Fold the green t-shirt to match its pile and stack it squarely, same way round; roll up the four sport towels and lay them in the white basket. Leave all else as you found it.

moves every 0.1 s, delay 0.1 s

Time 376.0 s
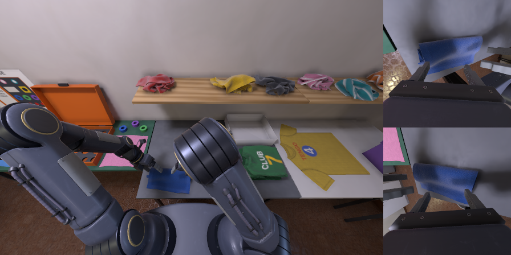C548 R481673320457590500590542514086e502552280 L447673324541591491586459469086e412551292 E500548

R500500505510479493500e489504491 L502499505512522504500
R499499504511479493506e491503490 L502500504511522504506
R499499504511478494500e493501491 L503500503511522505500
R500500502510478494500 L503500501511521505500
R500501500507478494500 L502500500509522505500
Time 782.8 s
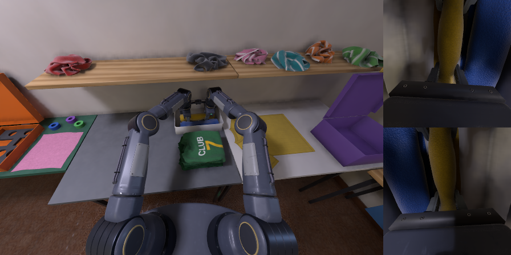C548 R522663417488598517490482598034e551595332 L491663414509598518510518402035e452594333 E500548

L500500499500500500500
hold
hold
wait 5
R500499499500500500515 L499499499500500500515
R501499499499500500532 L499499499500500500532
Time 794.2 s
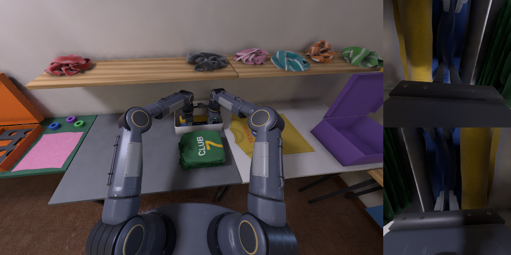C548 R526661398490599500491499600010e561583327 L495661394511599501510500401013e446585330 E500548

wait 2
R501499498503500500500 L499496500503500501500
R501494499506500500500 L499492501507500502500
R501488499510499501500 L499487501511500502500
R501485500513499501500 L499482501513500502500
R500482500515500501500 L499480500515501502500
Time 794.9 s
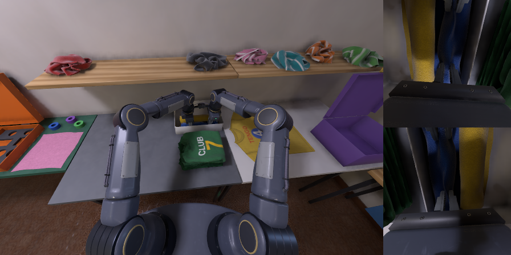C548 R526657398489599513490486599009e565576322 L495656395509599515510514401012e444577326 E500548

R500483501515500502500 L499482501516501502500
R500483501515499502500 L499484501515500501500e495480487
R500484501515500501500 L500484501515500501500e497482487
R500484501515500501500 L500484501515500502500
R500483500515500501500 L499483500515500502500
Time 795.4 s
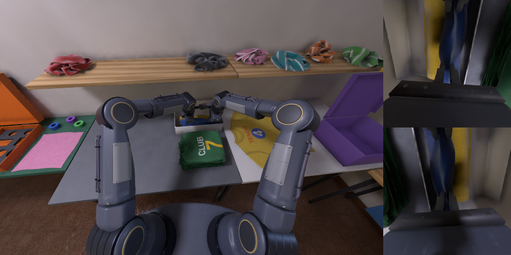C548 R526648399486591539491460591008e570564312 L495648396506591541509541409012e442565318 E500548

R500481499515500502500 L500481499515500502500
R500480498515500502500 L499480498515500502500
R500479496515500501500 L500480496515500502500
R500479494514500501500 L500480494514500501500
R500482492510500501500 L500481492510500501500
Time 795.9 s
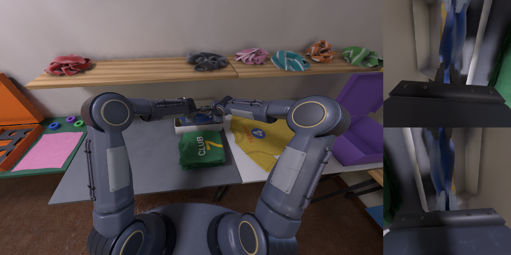C548 R526638398484577562492436577008e569553301 L495637395504576564507564424012e445554308 E500548

R501484489506500501500 L501483490506500501500
R502485486503500500500 L501485486504499501500
R502486483 L502487482
R502487479501500500500 L503487479501500500500
R502488478 L502488479
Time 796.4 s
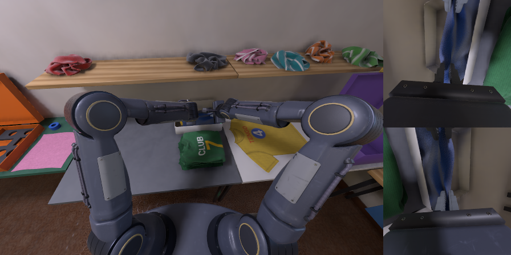C548 R527630390483572567493431572008e569547291 L496629387503572569507569428012e445548299 E500548

R502491481 L502490481501500500500
R502494485501500500500 L502494485
R501497492 L500497492
hold
hold
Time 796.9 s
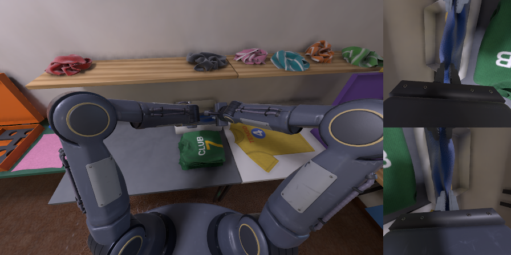C548 R528627384483572568493431572008e569544285 L497627381503572570507569428012e444545295 E500548

hold
L500499499
hold
hold
hold
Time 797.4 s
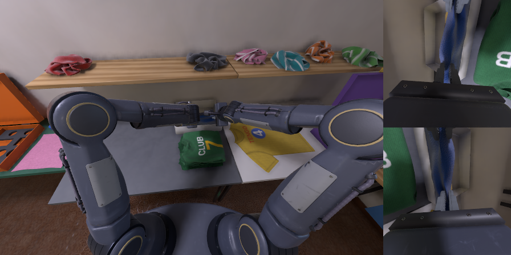C548 R528627384483572568493431572008e569544285 L497627381503572570507569428012e444545295 E500548

hold
hold
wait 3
R500494494499500500500 L500495493499500500500
R501488488497500499500 L501490487497500499500
R502482481495500499500 L502484480495500499500
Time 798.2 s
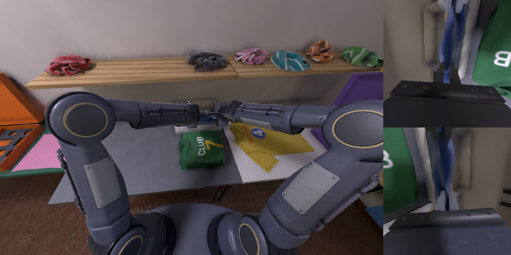C548 R528625381483573566493432573008e571544282 L497625378503573568507568427012e443544294 E500548

R503479476493500499500 L503480476493500499500
R503478474491500499500 L503478474491501499500
R502477474490500499500 L503477473490501499500
R503477474489500499500 L503477473489500499500
R503478475488500498500 L503478475488500499500
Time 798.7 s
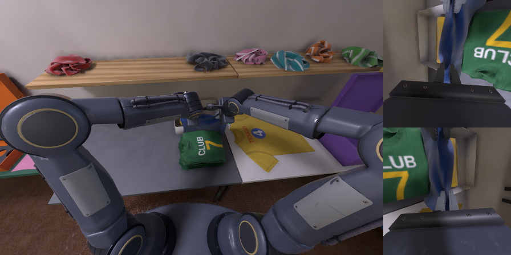C548 R530615370484582555492444582008e574542273 L499615366505582557508557418012e437542288 E500548

R502482479489500498500 L502482480489500499500
R501486484492500499500 L501487485492500499500
R501493492496500500500 L501493492496500499500
hold
R500499499499500500500
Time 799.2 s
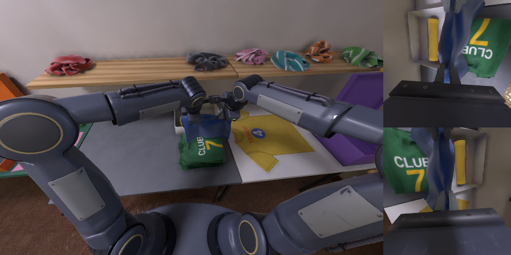C548 R531607362485589543491456589008e575540268 L500608359507589545508544411011e435541286 E500548

hold
hold
R499500499
hold
hold
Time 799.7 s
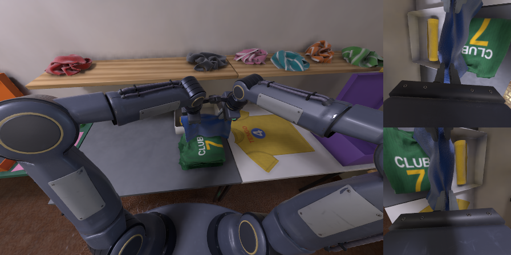C548 R530607362485589542491456589008e575541268 L500608359506589545508544411011e435541286 E500548

hold
hold
R500498499 L499498498
R500493499e501495502 L499493498e499495502
R500486499e501487502 L500486499e499487503
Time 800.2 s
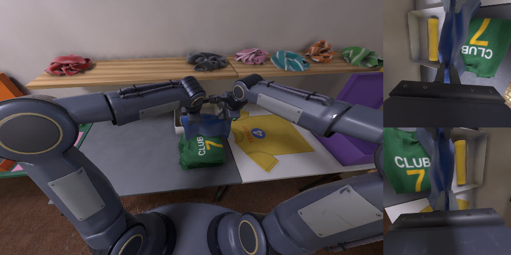C548 R530607362485589542491456589008e575541268 L500607358506589545508544411011e435541285 E500548

R500479499e501480501 L500479500e500481502
R500474499e500479500 L500474499e501479500
R500475499e500480500 L499475498e500479500
R499477499e500480501 L499477499e500480500
R499479499e500480501 L499479499e501480501
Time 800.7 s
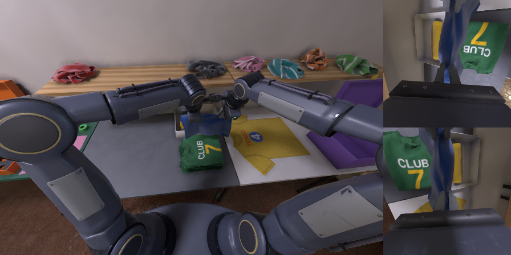C548 R531606362485589542491456589008e575542268 L500606358506589545508544411011e434542286 E500548

R499479499e500479501 L500479499e501480501
R500479499e500479501 L500479499e501480501
R500479499e500480501 L500479499e500480501
R500480499e500480501 L499480499e500480501
R499479499e500479501 L499479499e500480501
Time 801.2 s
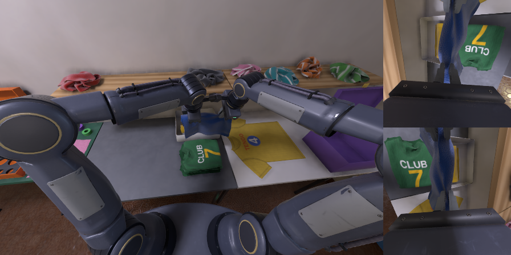C548 R531606362485589542491456589008e575541268 L500606359506589545508544411011e434541286 E500548

R499481499e500479502 L499481499e501479501
R500488499e500482502 L499487498e501482502
R500495498
L500499499
R500499499
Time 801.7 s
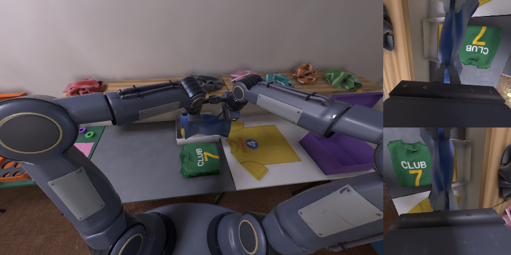C548 R530608362485589542491456589008e575541268 L500608358506589545508544411011e434541286 E500548

hold
hold
hold
hold
hold
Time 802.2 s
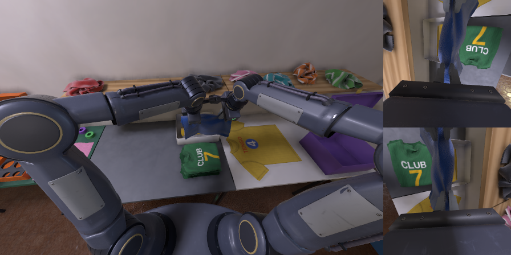C548 R530607362485589542491456589008e575541268 L500608358506589545508544411011e434541286 E500548

hold
hold
B499503501
B498511502
B495522503
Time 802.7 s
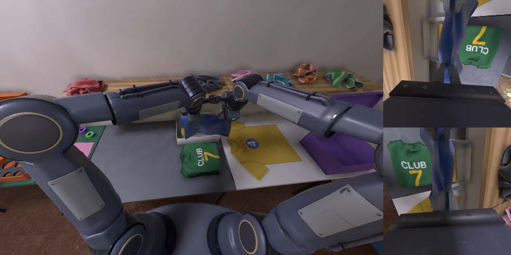C548 R530607362485589542491456589008e574541268 L499608358506589545508544411011e433541286 E500548

B492533505
B490542507
B489551508
B487557509
B486561510
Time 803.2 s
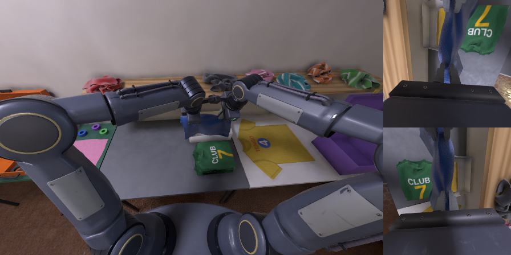C548 R530607362485589542491456589008e578541269 L499608358506589545508544411011e437541286 E500548

B485564511
B485563511
B485563511
B486558509
B488553508
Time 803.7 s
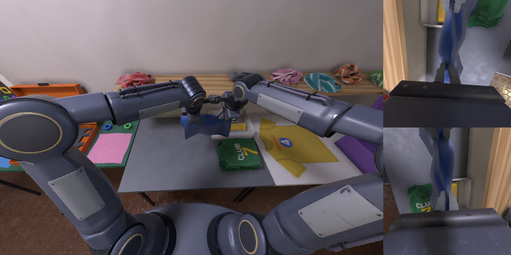C548 R531607362486589542491456589008e576541268 L500608358507589545508544411011e435541286 E500548

B489547508
B491537507
R502500499 B493528505
B497517503
hold
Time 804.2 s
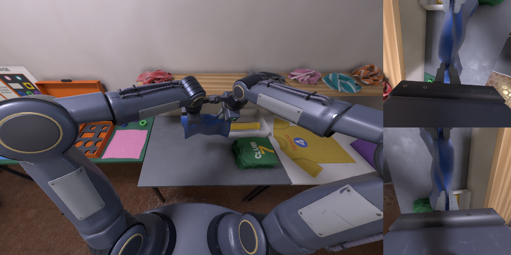C548 R531607362486589542491456589008e576541269 L500608359507589545508544411011e435541286 E500548

hold
hold
hold
hold
hold
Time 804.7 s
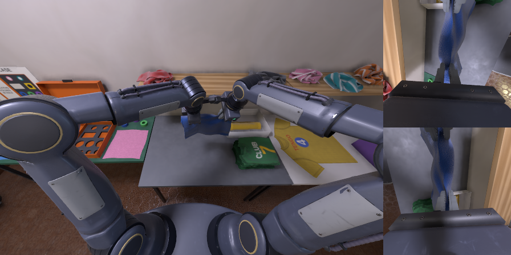C548 R530607362485589542491456589008e575541268 L500608358506589545508544411011e434541286 E500548

hold
hold
hold
hold
hold
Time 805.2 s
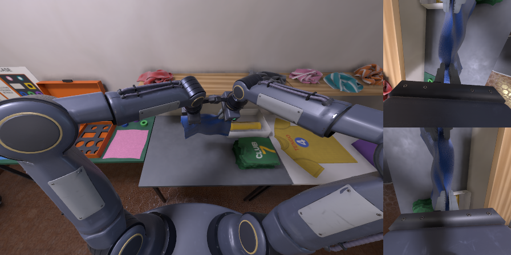C548 R530607362485589542491456589008e575541268 L500608358506589545508544411011e434541286 E500548

hold
hold
hold
hold
hold
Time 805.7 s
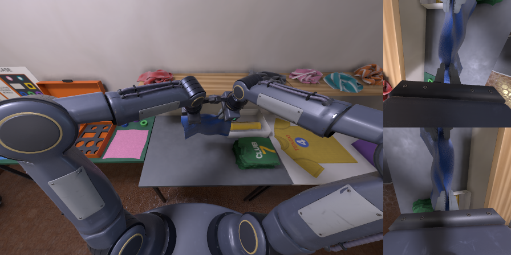C548 R530607362485589542491456589008e575541268 L500608358506589545508544411011e434541286 E500548

hold
hold
hold
hold
hold
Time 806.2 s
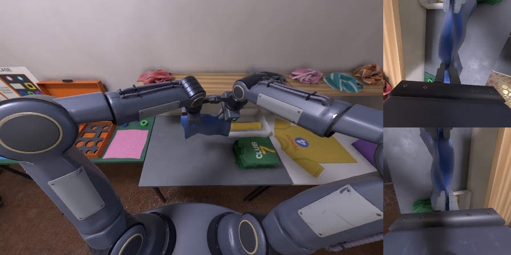C548 R530607362485589542491456589008e575541268 L500608358506589545508544411011e434541286 E500548

hold
hold
hold
hold
hold
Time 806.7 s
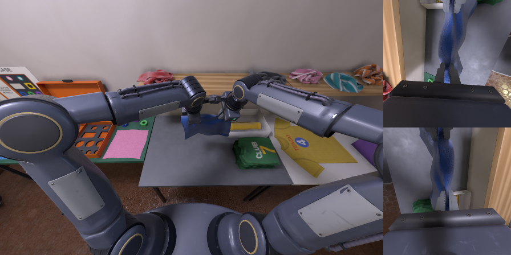C548 R530607362485589542491456589008e575541268 L500608358506589545508544411011e434541286 E500548

hold
hold
hold
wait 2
R495506501 L495506502
R490514504501501500500 L490514505501501500500
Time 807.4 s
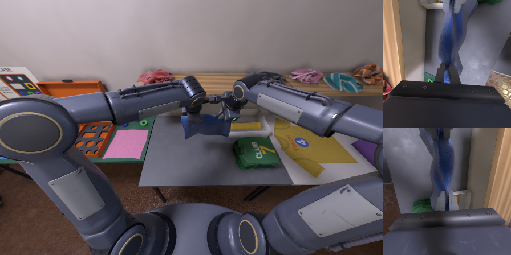C548 R530608362485589542491456589008e575541269 L500608359507589545508544411011e434541286 E500548

R484524507502502500500 L484524509502502500500
R481530509503502500500 L480529512502502500500
R480532511503501500500 L479531514502501500500
R481532512502502500500 L480532514502501500500
R482533512502502500500 L481533515503502500500
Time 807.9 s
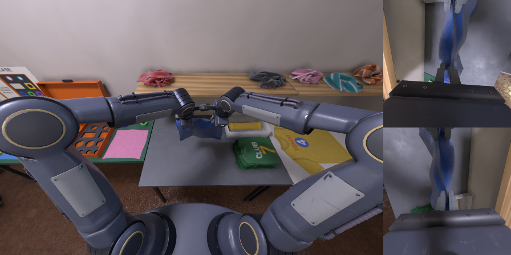C548 R521623367487588546494453588008e571543282 L491623365508588547506547412011e431543289 E500548

R483532513503502501500 L483532515503502500500
R483532513503502501500 L483532515502502500500
R484532513503502500500 L484532516502502500500
R484532515503502500500 L484533517503502500500
R485532516503502500500 L485533517503502500500
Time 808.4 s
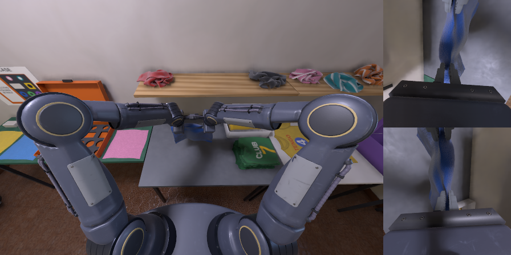C548 R513639374488586550498450586008e563547294 L482639373509586550503550413011e431547295 E500548

R486532516 L486532518503502500500
R487531516503501500500 L487530518503501500500
R491525513 L490524514502501500500
R493518509502501500500 L493518510502501500500
R497508505 L497509505
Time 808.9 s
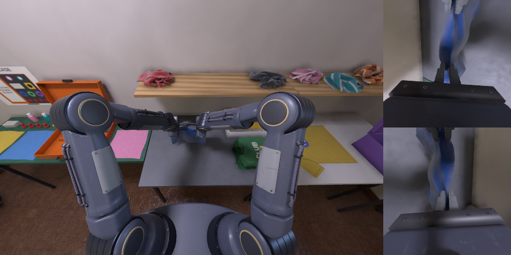C548 R506657383490584553499446584008e550554307 L475656383511584553500553415011e434553305 E500548

L500502501
hold
L500498499
hold
hold
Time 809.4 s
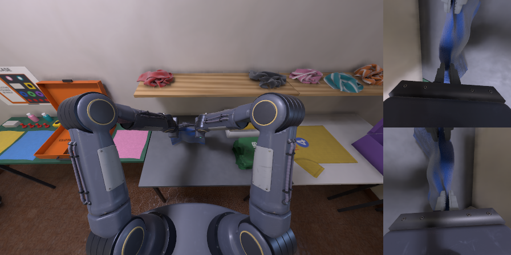C548 R505659384490584554500446584008e548556308 L474659384511584554500554416011e435555307 E500548

hold
L500499499501500501500
hold
hold
hold
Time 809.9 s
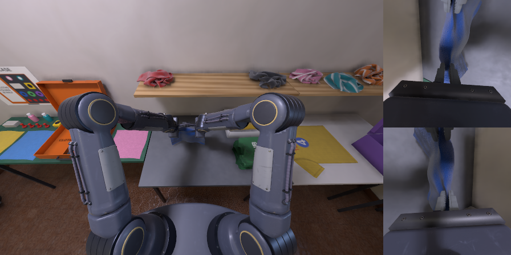C548 R505659384490584554500446584008e548556308 L474659384511583554499555416011e436554307 E500548

hold
hold
hold
hold
hold
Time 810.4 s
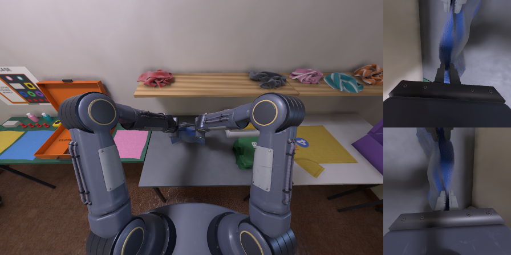C548 R505659384490584554500446584008e548556308 L474659384511583554499555416011e436554307 E500548

hold
R501508475500501501500 L501507476500501500500
R502516450499501501500e480485482 L502515452499501501500e518486485
R503524437495501500500 L502523438495500501500e516490489
R502535438489501500500 L502534438489499500500e509501502
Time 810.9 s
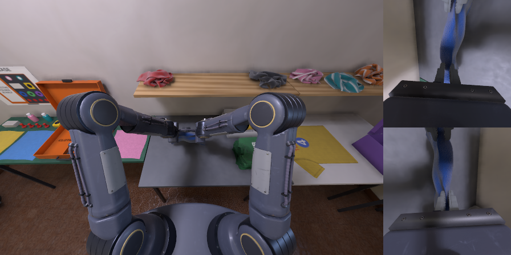C548 R506663371489584553501447585008e542551303 L475663371510584553498553415011e441550303 E500548

R502544444483501500500 L501544443483500500500
R502543454480500500500 L501543454480500500500
R502538465480500500500 L501539465480500500500
R502532475482500500500 L501533475482500500500
R501523485485500500500 L500523485485500500500
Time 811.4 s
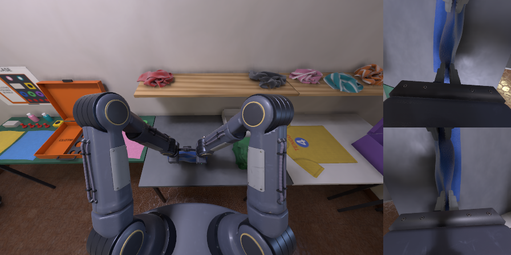C548 R506683347490596527501473596008e543558311 L475683348510596527499528404011e442556310 E500548

R500514491488500500500 L500514491488500500500
R500506495492500500500 L500506495492500500500
hold
hold
hold
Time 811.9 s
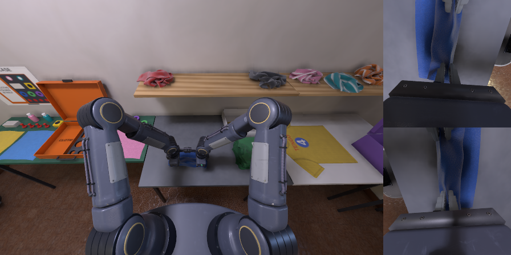C548 R506690343490599510501491600007e553567319 L475690343510599509499509400010e432566318 E500548

hold
R501498497 L500498497
R501496495499500500500 L500496494
R502494491 L501494490499500500500
R502494488 L501493488
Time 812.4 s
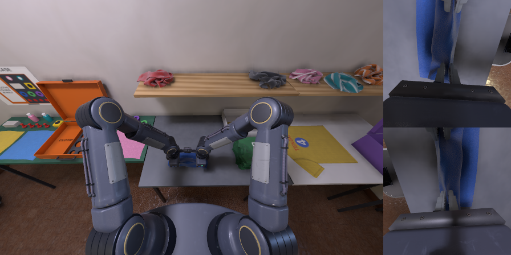C548 R507689341490599509501491600007e553566317 L476688341510599509499509400010e432564316 E500548

R501494487 L501494486
R501496486500499500500 L501496485
R501498485 L501498485
R501498485499500500500 L501498486499499499500
R500498487 L500499487
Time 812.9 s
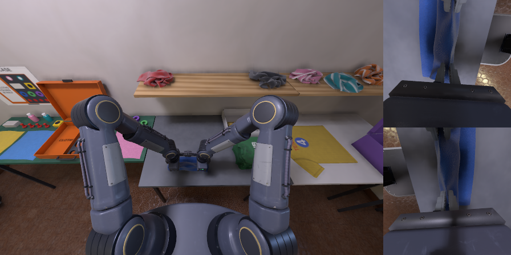C548 R507687334489599509501491600007e552562314 L476687334510599508499508400010e434561313 E500548

R500499490 L500499490500500500500
R501500494 L500499494
hold
L500500499
hold
R500500499 L500500499
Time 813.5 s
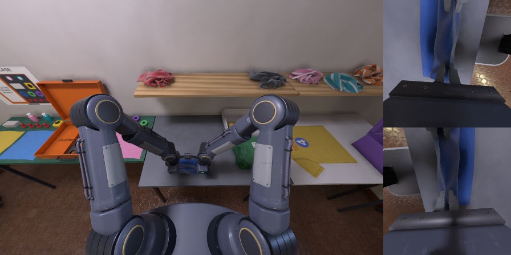C548 R507687331489599508501492600007e551561314 L476687332511599508499508400010e435560313 E500548

R499504499 L500504499
R499508499501499500515 L500508499500500500512
R500506499 L500507499
R500502498500500500526 L500503499500500500523
L500500499
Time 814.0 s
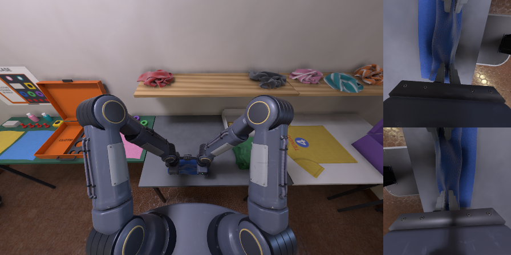C548 R507689331489599509500491600015e548562314 L476689332510599508499508400026e437561314 E500548

R500498499 L500498499
R500492500499500500500 L500492499499500500500
R500487500498500500500 L501487500498500500500
R500483503497500500500 L500483504497500500500
R500482508496500500497 L499482508496500500500
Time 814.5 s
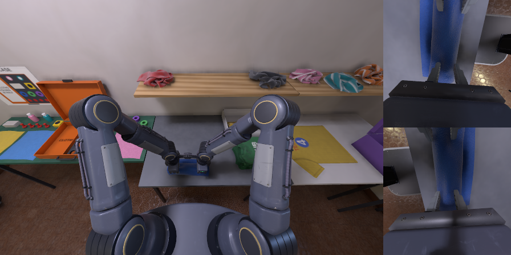C548 R507685332489599507500493600033e552561314 L476686332510599506499506400033e434560313 E500548

R503485518495500500500 L496485517495500500497
R505492525496500500500 L493492525496500500500
R506501530497500500500 L492501530
R506508528 L493507528499500500500
R504507516 L496507516
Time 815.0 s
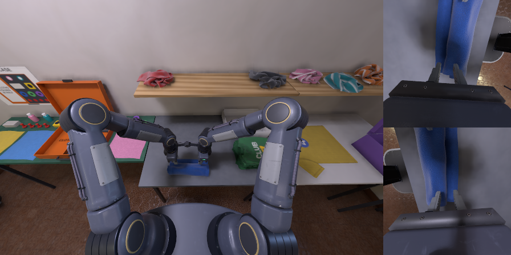C548 R509682345489599499500501600030e563568317 L473682345510599499499499400030e423566315 E500548

R502502505 L498502505
hold
L500499499
hold
hold
hold
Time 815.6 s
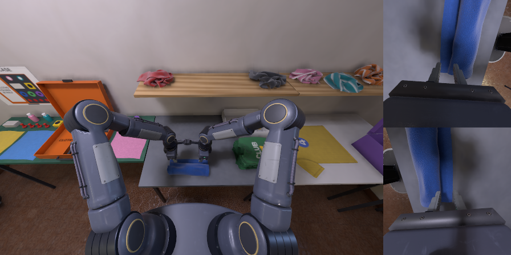C548 R510683347489599500500500600030e563568318 L472683347510599499499499400030e423567316 E500548

R501500499500507500500 L500499500500493500500
R502500500500516499503 L499500500500484500503
R503500500499525499500 L498500500499475501500
R504500500498531499505 L497500500498469502505
R505500500498534498500 L497500501498466502500
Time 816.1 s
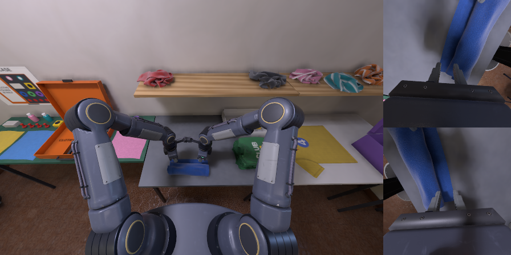C548 R511683347491600501528501596030e560566317 L472683347509600501527498404035e425565315 E500548

R504500500499535498507 L497500500499465502500
R504500499499535498500e488495497 L497500500499466502500
R505500499498534498500e489496498 L497500500498466502504
R505500500498535499500 L497500501498465502500
R505500500499535499504 L497500500498466502500e512498500
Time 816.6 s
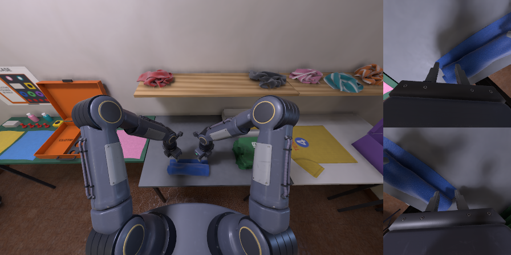C548 R513683347496600502581502559037e553563315 L470683348504600502580498440039e434562314 E500548

R505500499498535498500 L497500500498466501500
R504500499498532498500 L498500500499467501504
R503500500499526499500 L498500500499473502500
R503500499499520499500 L499500499499481501500
R502500499499511499500 L499500499499490501500
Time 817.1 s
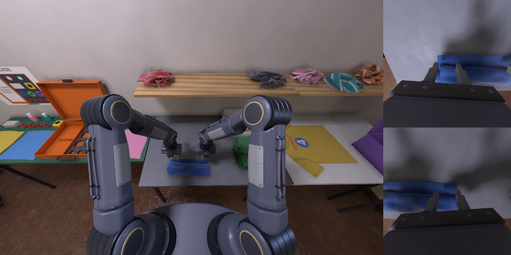C548 R516684347500600501600500502041e545560313 L468684349501600500600499496043e442560313 E500548

hold
L500499499
L500499499501500500500
hold
hold
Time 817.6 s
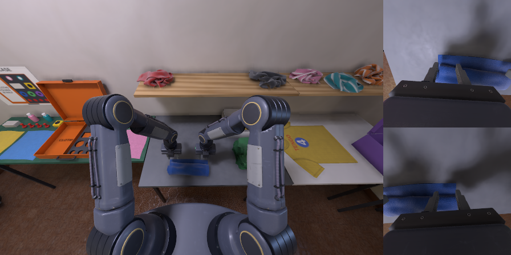C548 R516684347500600500600500499041e544560313 L468684348500600501600500500043e443560313 E500548

R500503499 L500503499
R500507499 L500507499
R500512499 L500511499
R500515499 L500514499
R500516499 L500516499499500500500
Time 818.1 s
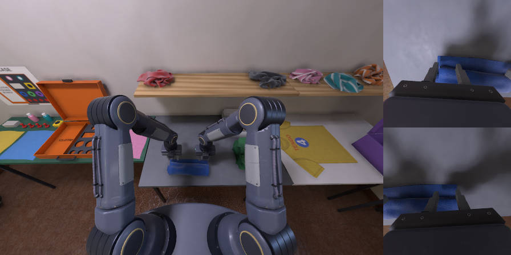C548 R516689347500600500600500499041e543563316 L468688348500600501600500499043e444562316 E500548

R500516499500499501500 L500516499
R500512499 L501513499
R500508499 L500509499
R500504499
hold
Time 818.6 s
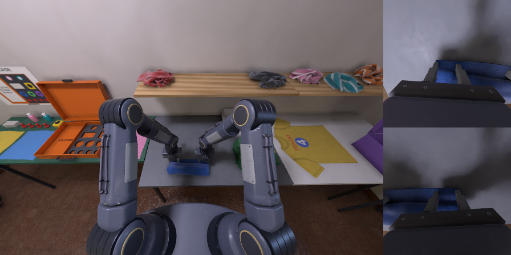C548 R516695347499600500600501500041e541567319 L468695348500600500600500499043e446567319 E500548

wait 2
R500500499 L501500499
R500501499 L500501499
L500502499
R500501499 L500502499
R500502499 L500502499500500500497
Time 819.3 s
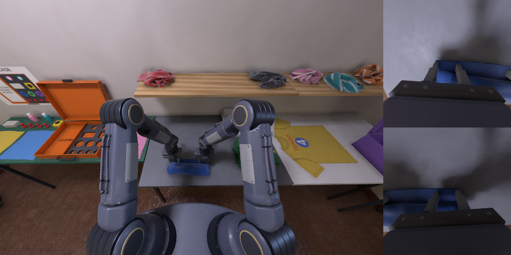C548 R516695347499600500600501500041e541567319 L468695348500600500600500499043e446567320 E500548

L500503499500500500490
L500502499500500500490
L500502499500500500490
hold
L499502499500500500509
hold
